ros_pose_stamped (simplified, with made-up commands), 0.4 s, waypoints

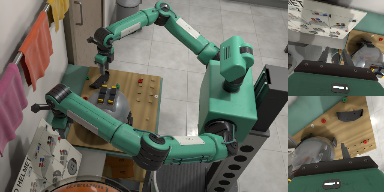R 648 -122 243, -1 1 -100, -30 -96 -1, 33. L 705 317 312, 0 0 -100, 4 -100 0, 45. Base. Camera 388 966 1350, 3 -66 -75, -98 -15 10
right_pose: {position: {x: 0.6484, y: -0.1223, z: 0.2429}, orientation: {x: -0.989, y: 0.150, z: 0.008, w: 0.004}}
right_gripper: {position: 0.0329}
left_pose: {position: {x: 0.7045, y: 0.3166, z: 0.3121}, orientation: {x: 1.000, y: 0.021, z: -0.002, w: 0.001}}
left_gripper: {position: 0.0452}
base: {forward: 0.0000, left: 0.0000, turn_left: 0.000}

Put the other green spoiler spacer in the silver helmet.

right_pose: {position: {x: 0.7340, y: -0.2032, z: 0.1493}, orientation: {x: -0.937, y: 0.350, z: 0.003, w: 0.002}}
left_pose: {position: {x: 0.7047, y: 0.3166, z: 0.3121}, orientation: {x: 1.000, y: 0.021, z: -0.002, w: 0.001}}
base: {forward: 0.0000, left: -0.0001, turn_left: 0.000}
